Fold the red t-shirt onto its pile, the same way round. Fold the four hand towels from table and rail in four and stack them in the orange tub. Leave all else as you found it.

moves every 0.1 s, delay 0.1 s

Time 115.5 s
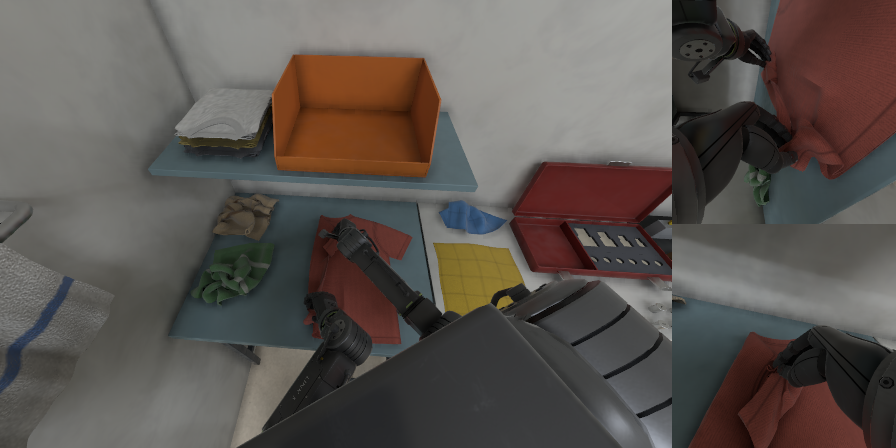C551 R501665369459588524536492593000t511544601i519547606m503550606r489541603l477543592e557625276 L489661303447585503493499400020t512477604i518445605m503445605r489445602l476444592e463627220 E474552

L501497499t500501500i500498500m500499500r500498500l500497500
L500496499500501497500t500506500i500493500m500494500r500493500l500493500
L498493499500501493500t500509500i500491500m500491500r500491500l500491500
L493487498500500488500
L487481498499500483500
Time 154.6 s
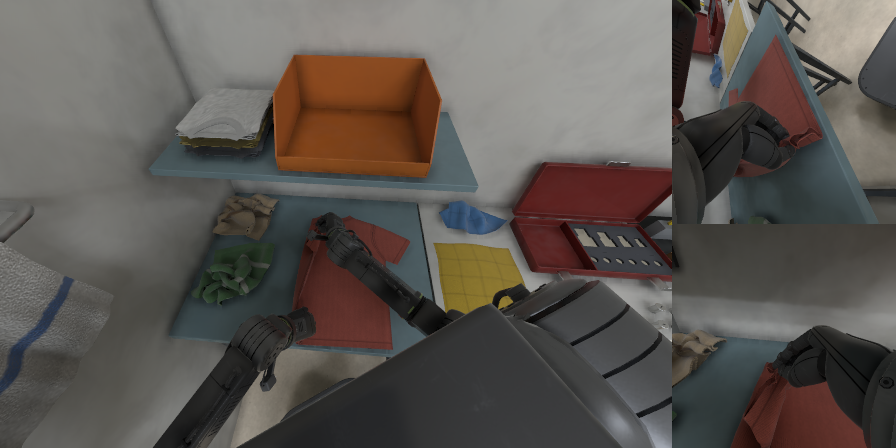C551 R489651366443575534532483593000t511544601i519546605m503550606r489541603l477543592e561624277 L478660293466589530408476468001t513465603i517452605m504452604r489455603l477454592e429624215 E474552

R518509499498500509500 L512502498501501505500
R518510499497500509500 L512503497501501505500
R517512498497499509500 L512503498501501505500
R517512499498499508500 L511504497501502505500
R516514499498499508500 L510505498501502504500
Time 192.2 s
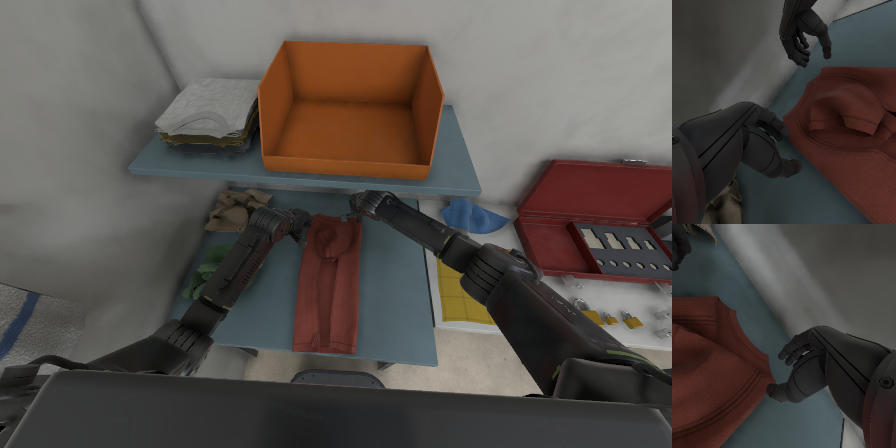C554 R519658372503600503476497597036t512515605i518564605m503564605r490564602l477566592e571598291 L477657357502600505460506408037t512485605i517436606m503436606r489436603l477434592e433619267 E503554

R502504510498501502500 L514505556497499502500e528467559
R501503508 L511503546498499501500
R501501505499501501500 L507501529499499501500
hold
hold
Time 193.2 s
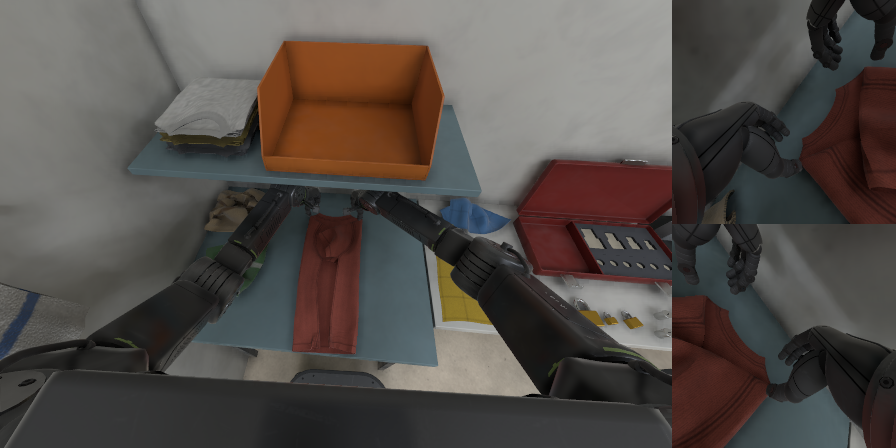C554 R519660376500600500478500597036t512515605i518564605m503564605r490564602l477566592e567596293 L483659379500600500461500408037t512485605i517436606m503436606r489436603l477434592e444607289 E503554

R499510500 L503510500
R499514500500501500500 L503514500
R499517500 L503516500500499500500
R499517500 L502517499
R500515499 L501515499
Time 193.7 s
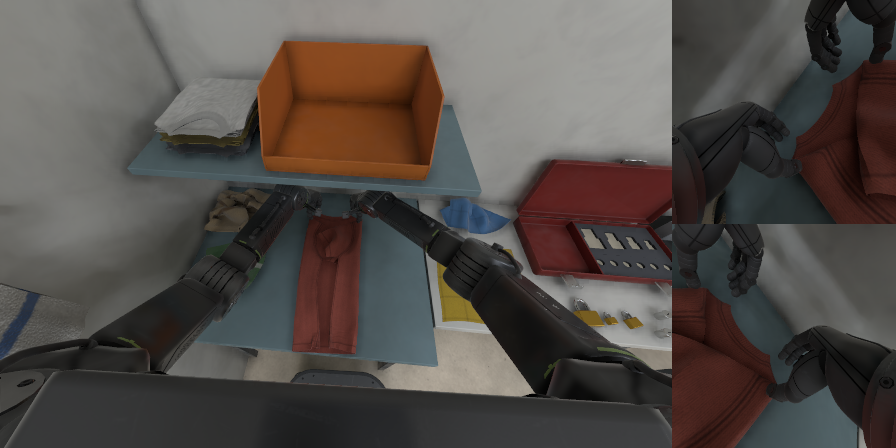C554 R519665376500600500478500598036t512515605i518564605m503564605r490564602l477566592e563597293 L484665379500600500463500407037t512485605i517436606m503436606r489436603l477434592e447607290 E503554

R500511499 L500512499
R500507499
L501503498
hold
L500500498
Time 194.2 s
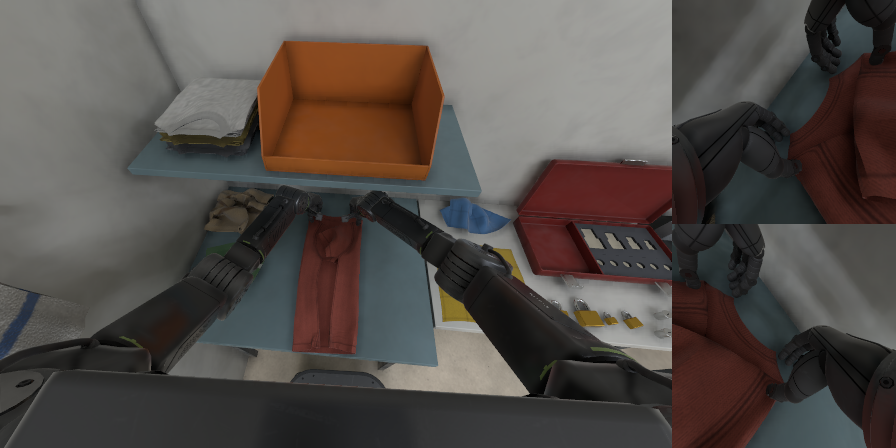C554 R519669376500600500478500598037t512515605i518564605m503564605r490564602l477566592e560598293 L484669379500600500463500407037t512485605i517436606m503436606r489436603l477434592e449606290 E503554

Rt501500500
hold
hold
Lt501501500
Lt501501499
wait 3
R501500498t500499500 L500500499
L500501499t501500501
R500501498
hold
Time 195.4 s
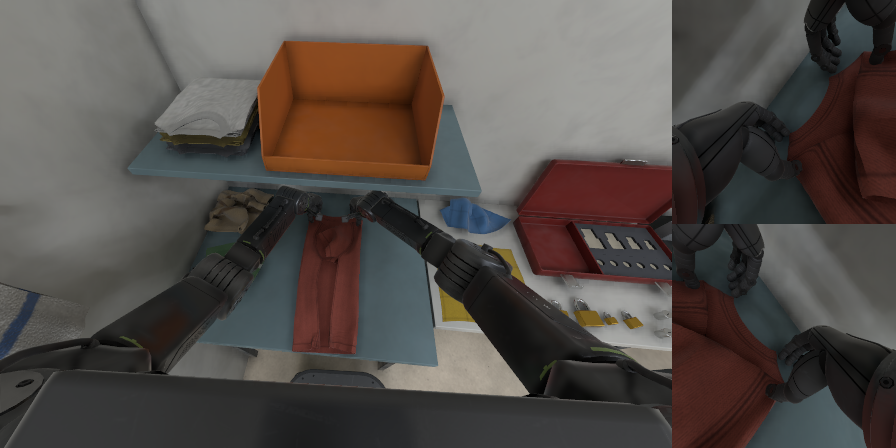C554 R519669376500600500479500598037t513514605i518564605m503564605r490564602l477566592e560598293 L484669379500600500463500407038t513486604i517436606m503436606r489436603l477434592e449606290 E503554

L500501498
Rt500501500r500497500l500497500 Lt500496500i500503499m500503499r500503500l500503500
Rt501507499i500497500m500498500r500494500l500494500 Lt500495499i500504499m500502499r500507500l500507500
R501501499t500501500i499500500m500500501r500498500l500498500 L500502498t500499500i500502500m500502500r500502500l500500499
Rt501507499i500496500m500498500r500496500l500496500 Lt500497500i500501500r500503500l500503500
Rt500499500i500499500r500502500l500502500 Lt501491499i500504500m500502500r500503500l500503500
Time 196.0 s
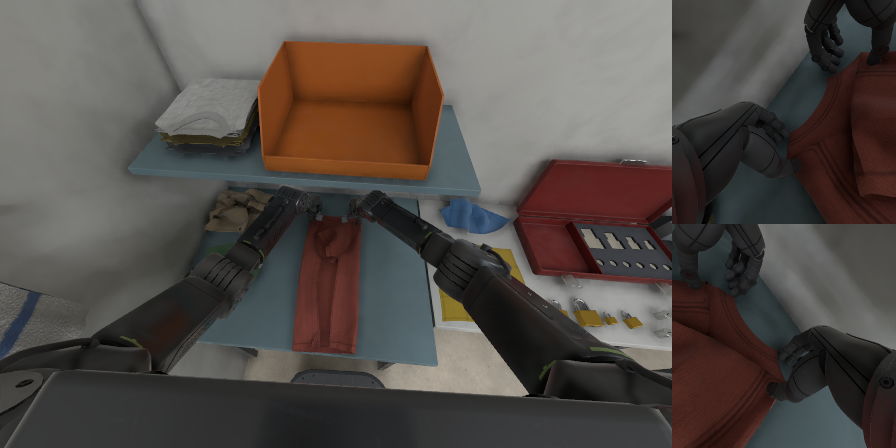C554 R519669377500600500479500598033t513517604i518563605m503563606r490560602l477562592e559598294 L484669380500600500463500407033t512484604i517439605m503438605r489440603l477438592e449606291 E503554

Rt500505499i500497499m500498499r500497500l500497500 Lt502483497i500508499m500504499
R500501499t500499500i500499500m500499500r500501500l500501500 Lt502481496i500509498m500505499r500504500l500504500
Rt500502500r500496500l500496500 Lt502485496i500508498m500506499r500504500l500504500
Rt501508499i500496500m500498500 Lt500494499i500504499r500505500l500505500
Rt501516497i500492499m500496499 Lt500502501i500501500
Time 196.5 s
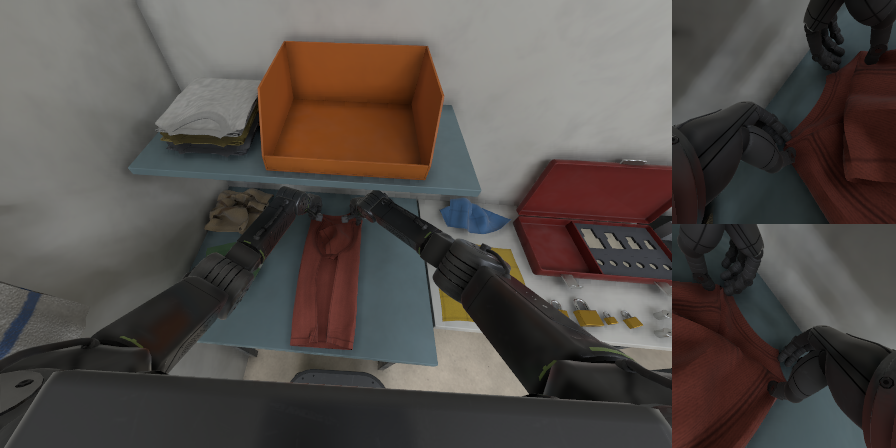C554 R519669377500600500479500598030t513518604i518560605m503562605r490559602l477561592e559598293 L484669379500600500463500407010t514467601i517448604m503443604r489444603l476443592e449606291 E503554

Rt501517496i500491498m500495499r500498500l500498500 L500500499t499505503i500499501m500501501r500504500l500504500
Rt501511498m500495499r500497500l500497500 L500501499t499506502
Rt500501500i500498500r500496500l500496500 Lt499506502
R500500498t500496502i500501501m500498500r500496500l500496500 L500502498m500501500r500502500l501502500
Rt499495502r500497500l500497500 Lt499506502
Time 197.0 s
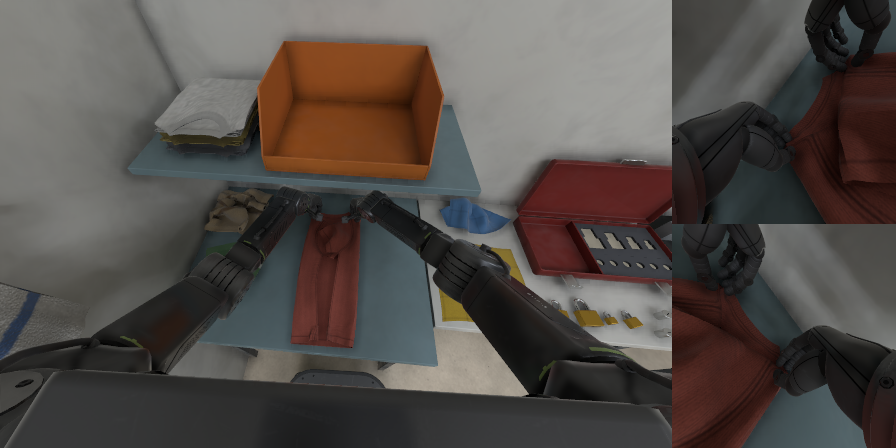C554 R519670376500600500479500598007t514534601i518551603m503556604r490554602l477556592e559598293 L484669379500600500463500407009t514468602i517448604m503446605r489450603l476448592e449606291 E503554

R500501499t499495502r500497500l500498500
Rt499495502i500501501m500500501l500498500 L499501498t499506502l500501500
Rt500495502
Rt500495502 L499502498t500506502i500500501
R501501498t500493501i500502500m500501500r500503500l500502500 Lt500507502i500498501m500499501r500497500l500497500
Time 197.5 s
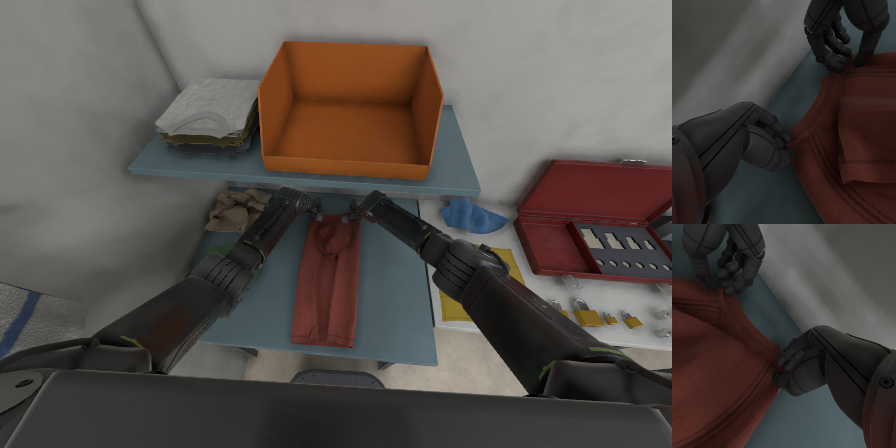C554 R519670377500600500479500598010t513531603i518552605m503555605r490550602l477552592e559598294 L484669380500600500463500407010t513469603i517447605m503446605r489451603l477450592e449606291 E503554

Rt499491501i500504500m500502500r500506500l500506500 Lt500509502i500497501m500497501r500493500l500493500
Rt499491501i500505500m500503500r500508500l500507500 L499502498i500496500m500497500r500492500l500493500
R500501498t499491502i500505500l500506500 Lt499510502i500496500l500493500
Rt500491502 Lt499511502
Rt500491502 L499502498t499511502i500499500l500498500
Rt500491502i500500501 Lt499511502
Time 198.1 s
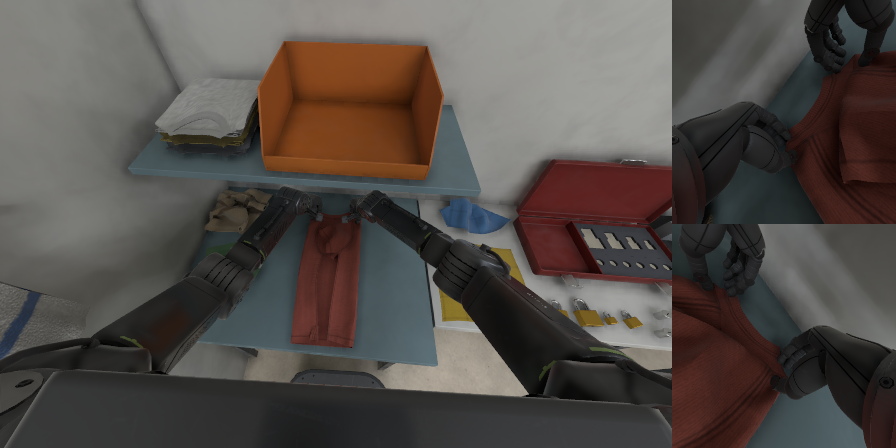C554 R519669377500600500478500598021t513525603i518558605m503558605r490558602l477559592e559598293 L484669380500600500463500407018t513473604i517443605m503443605r489443603l477441592e449606291 E503554

Rt500497501i500497500m500498500r500498500l500498500 L499502498t500503501i500501500r500504499l500504500
R501501498t501504500i500498500r500495500l500496500 Lt501493499i500505499m500502500r500506499l500506500
Rt501512497i500495498m500496499l500495500 L499502498t502486496i500508498m500504499
Rt502518495i500493498m500495499r500496500 Lt502484495i500509498m500505499
Ri500493498l500497500 L500501499t501487495r500502500l500502500
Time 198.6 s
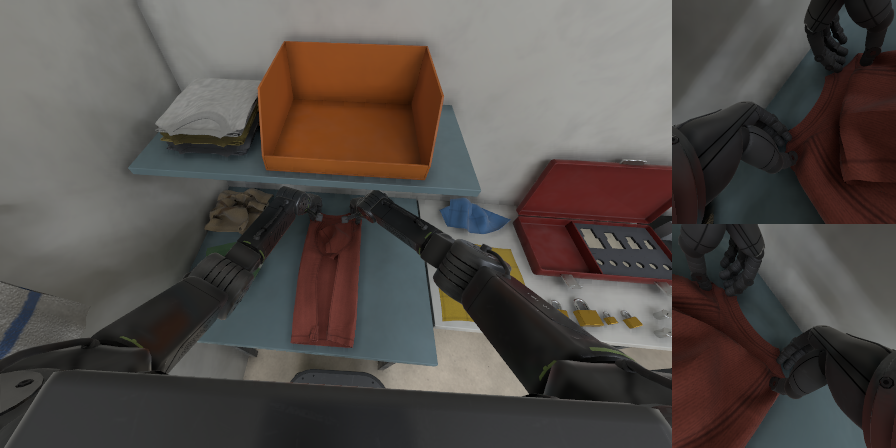C554 R519669376500600500478500598013t513529603i518555604m503555605r490554602l477556592e560598294 L484669379500600500463500407008t513468602i517449604m503446605r489448602l477446592e449606291 E503554

Rm500497499r500498500 L500500499i500504499m500503499l500502500
R500500498i500497499m500497499r500497500l500497500 L500500498t500497499r500502500l500502500
Rt500500501i500499500 Lt500502502i500501500m500501500l500502500
R500500497t499497502i500500501m500499501r500498500 L500501498t500505503i500500501r500502500l500502500
R500501498t499495502i500501501m500501501r500498500l500498500 Lt499506503i500499501m500499501
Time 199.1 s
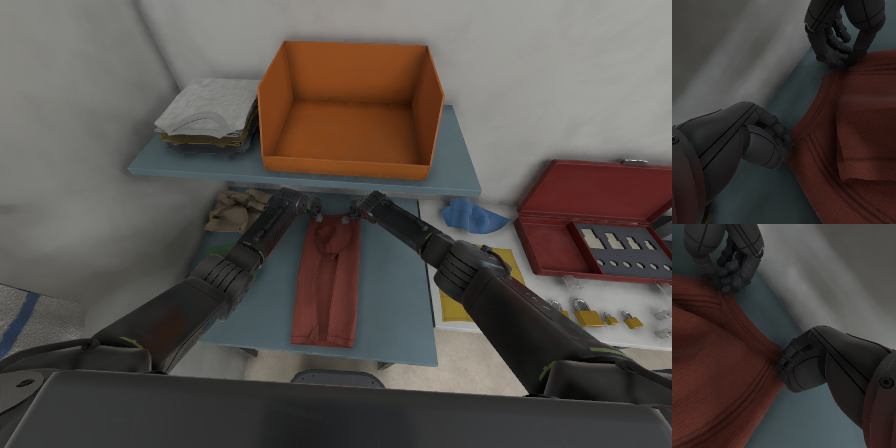C554 R519670376500600500478500598000t514540600i518550603m503550603r490550602l477552592e560598293 L484670379500600500463500407000t514461600i518451604m503449604r489451602l477449592e449607290 E503554

Rt499494502i500501501m500501501r500498500 Lt499506503r500502500l500502500
Rt499494503r500498500l500498500 Lm500500501
Rt499494503i500502501 L500502498t500505502i500498500
Rt499494502i500503501 Lt500506502i500498501r500501500l500501500
hold
Rt499493502i500502501r500501500l500501500 Lt500507502r500499501l500499500
Rt499493503i500500501m500499501r500502500l500502500 Ll500498500
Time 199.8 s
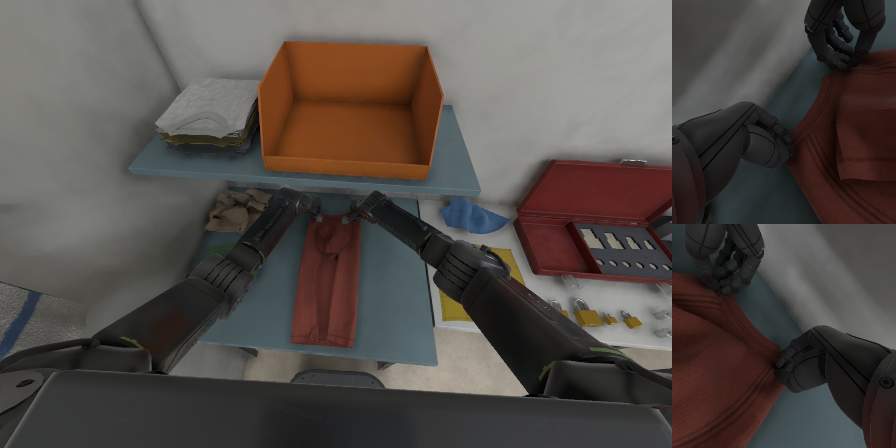C554 R519670376500600500478500598002t513536602i517550604m503551604r490548602l476550592e560598293 L484670379500600500463500407002t513465602i517451605m503449605r489453602l477451592e449607291 E503554

Rt500498501i500501500m500500501r500499500l501500500 Lt500499500i500502499m500502499r500501500l500501500
R501502498t501506498i500497499m500498499l500498500 L499502498t501492497i500505498m500503499
Rt501510496i500495498m500497498r500497500 Lt501488495i500507497m500504498
R501501498t501511496i500494499m500496499 Lt501490496
R500501498i500495499
L500501498
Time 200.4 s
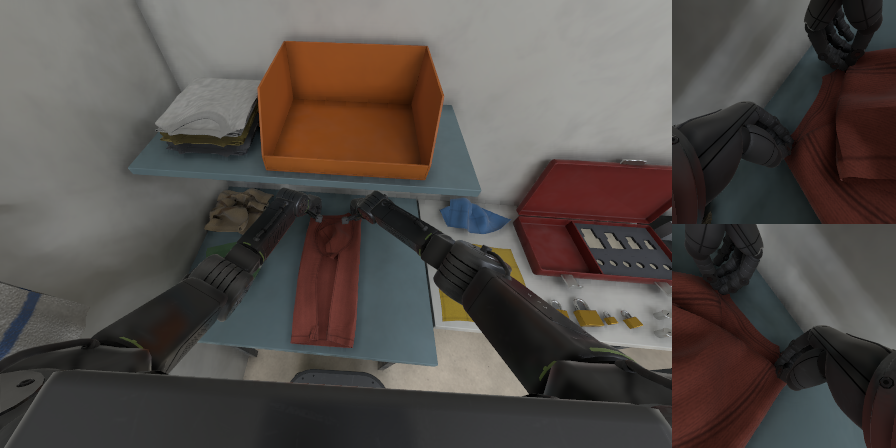C554 R519670376500600500478500598000t513541601i518548604m503547604r490546603l476548592e560598293 L484670379500600500463500407000t513460600i518454603m503453603r489454602l476453592e449607290 E503554

Rt501507497i499494498m500498499r500499500l501498500
Rr500498500 Lm500501500r500501500
L499502498
Rt502507497
R501501498 Ll500501500
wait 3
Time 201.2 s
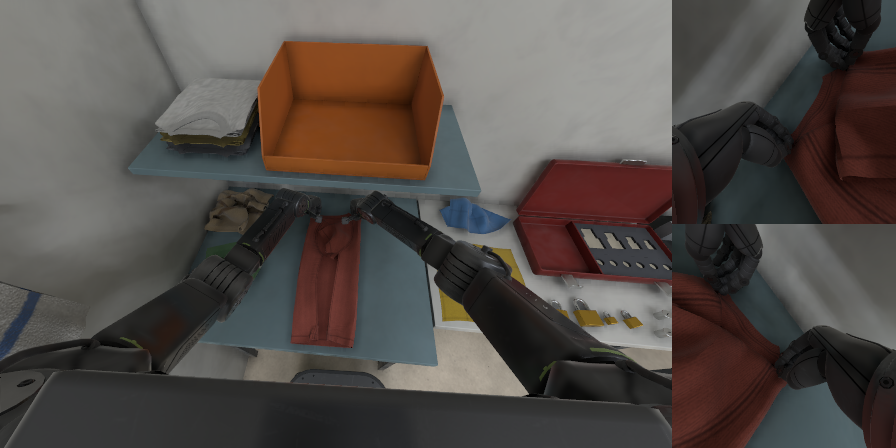C554 R519670376500600500478500598000t512542601i517548604m503546603r490544603l477546592e560598293 L483670379500600500463500407000t513459600i518453604m503453603r489455602l476454592e448607290 E503554

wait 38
R500499498501501501500 L500499498501500500500
R500495497502501501500 L500496498503500499500
R500491496504501501500 L500491497505500499500
R500486496506500501500m500498500 L500486497506500498500t502494498
R500483495508500501500 L500482496507500497500
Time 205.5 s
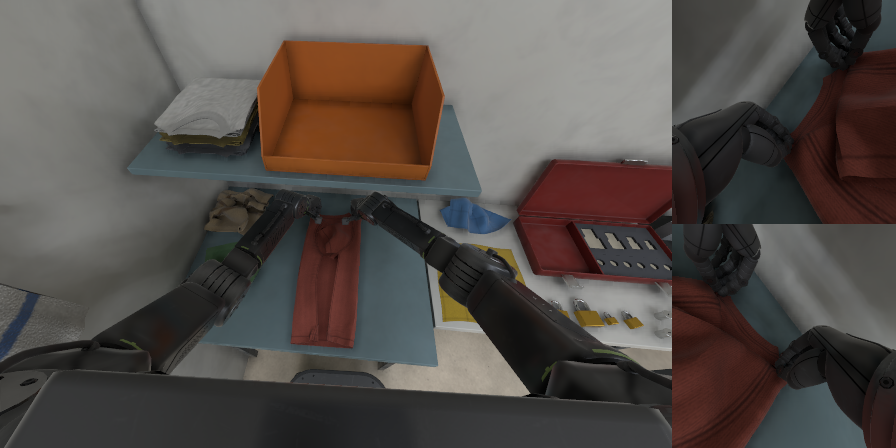C554 R519668375499600503479497598000t513542601i517548605m503546604r490544602l477546592e562599291 L484669378501600503463503407000t513459600i518453604m503453603r489455602l476454592e447608288 E503554

R500482495508500502500 L499482496507500497500
R500485496507500502500t502507497i500493497l500499500 L500484496507500497500t502494497i499506498m500502500r500501500
R500489497505500501500t500493504i501499501m500499501r500496500l500496500 L500489497t500505504i500501502m500502502r500505500l500506500
Rt500495504i501498501m500497501r500494500l500494500 L500493498r500503500l500505500
Ri500497501 Li500503501m500503501l501502500
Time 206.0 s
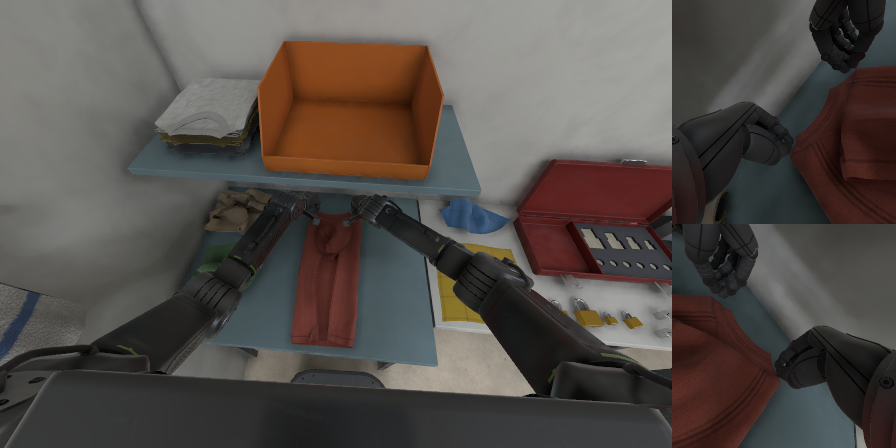C554 R519663375497599512479487597000t513538604i518548606m503545605r489542603l477543592e569601288 L484663378505599512463513408000t512462604i518452606m503454605r489458602l476457592e443612283 E503554

Ri500494500m500497500r500501499l500499500 Li500506500
Rt500503499i499497499m500499500l500503499 Lt501493498i500506498m500503499
Rt501509497i499494498m500497499r500503500 Lt502485494i499509496m501504498
Rt500505498i499496498m500498499l500502500 Lt502483493i499509496m501505498
Rt501502499i500499499 Lt501492497i499505498m500502499
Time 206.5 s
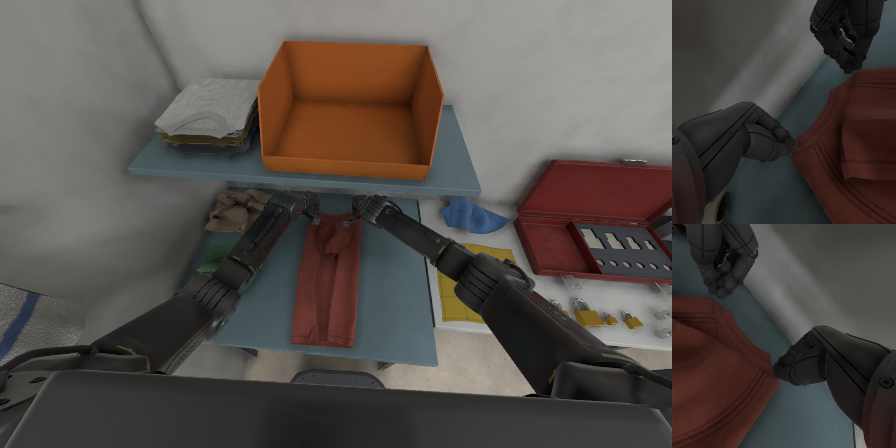C554 R519662374497599513479487597000t512537605i517544606m503543605r490542602l477543591e569601288 L483662378505599512463513408000t512461604i518455605m503457605r489458602l477457592e443612283 E503554

Rm500499500 Lt501498499i500503499m500501500
hold
Rt501504499i500499499 Li500503499
Rt501503499i500500499
hold
Ri501501500
hold
Ri500501500
hold
hold
hold
hold
Rt500503499
Lt500497499
hold
hold
hold
hold
Ri501501500
Ri501501500
hold
Ri500501500
hold
Rt501504499
hold
hold
Rt501503499
hold
hold
hold
hold
hold
hold
Ri500501500
hold
hold
hold
hold
hold
hold
hold
hold
hold
hold
Ri500501500
hold
hold
Rt500503499
hold
hold
hold
hold
hold
Ri500501500
hold
hold
hold
hold
hold
hold
hold
Rt501504499
hold
hold
Rt501503499
hold
hold
hold
hold
Ri500501500
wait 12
Ri500501500
hold
hold
hold
hold
hold
hold
hold
hold
hold
Rt500503499
hold
hold
hold
hold
hold
hold
hold
hold
hold
Ri500501500
hold
hold
hold
R500499499499500500500i501504501 L500499498499500500500l500499500
R500499498498500500500t501501499i501502500m500501499r500501500l500501500 L500499498498500501500t500500499i500501499m500500499r500498500l500498500
R499499498497500499500t501494500i501507500m500507500r500507500l500505500 L500499497497500501500t500509500i500495500m500493500r500492500l499492500
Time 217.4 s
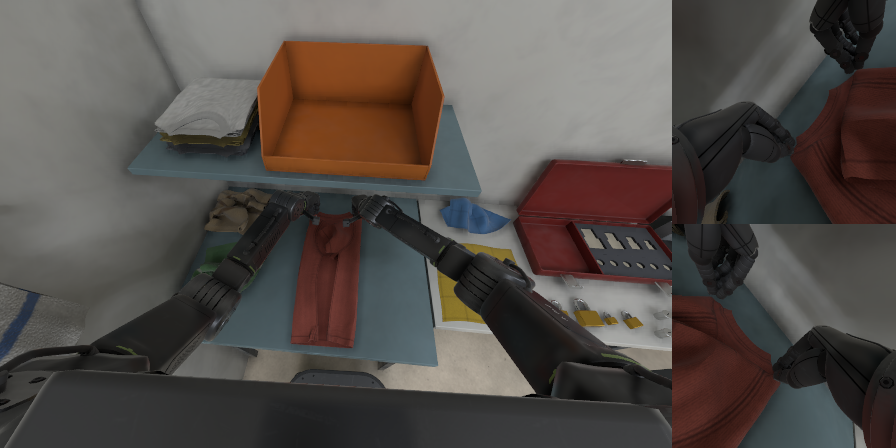C554 R519662374497599512479488597000t512535604i518543606m503542605r490542602l477544592e569601289 L483662377505599511463512408000t512463604i518455606m503457605r489458602l477456592e443612283 E503554

R499499498496500499500t500497500i500505501m500503500r500503500l500503500 L500499496496500502500t500505500i500498500m500497500r500496500l500496500
R499499498495500499500t500493500i500508500m500507500r500507500l500506500 L501499495495500502500t500509501i500494500m500493500r500492500l499492500
R499499498494500498500t500497500i500503499m501502500r500502500 L501499496494500502500t501504501i499498500m500497500r500497500l500497500
R499500498494500498500t500493500i500506499m501508500r500508500l500506500 L501500496494500502500t501508501i499493500m500492500r500492500l500494500
R498500498494500499500t500498500i500501499m500503500r500503500 L500500497494500502500t500503500i500498500m500498500r500498500l501498500
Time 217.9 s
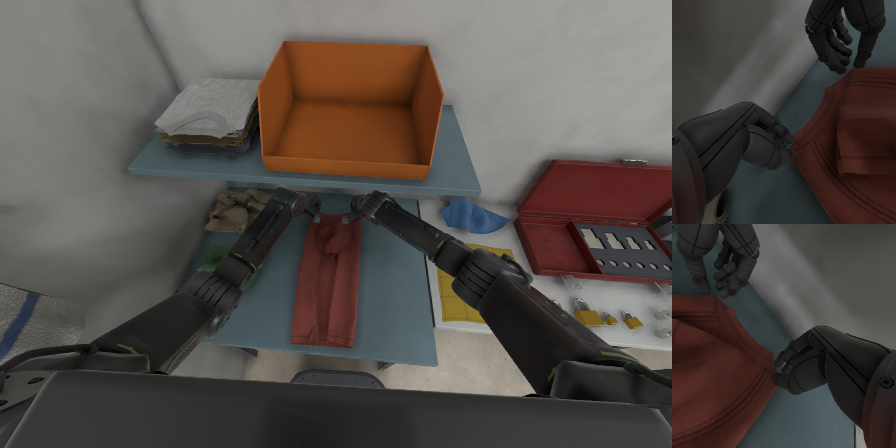C554 R518663374499600505479495598009t512529604i518550605m504549605r489550602l477551592e567600290 L484663376502600504463505407010t513472605i518449605m503449605r489449602l476447592e444611285 E503554

R499500498494500499500t501494500i499506500m500507500r500507500l500507500 L500500497495500502500t500507500i500493500m500493500r501493500l501493500
R499500499494500499500t501498500i499502500m500502500r500502500l500504500 L500500497495500502500t500501500i500499500m500499500r501499500l500498500
R500500499494500499500t501492500i499507500m500507500r500507500l500508500 L500501498495500502500t500506500i500494500m500494500r500494500l500493500
R500502499495500499500t500489500i500511500m500511500r500510500l500511500 L500502499495500502500t500510500i500490500m500490500r500490500l500490500
R500506499t500488500i500512500m500512500r500511500l500511500 L500506499t500512500i500489500m500489500r500489500l500489500
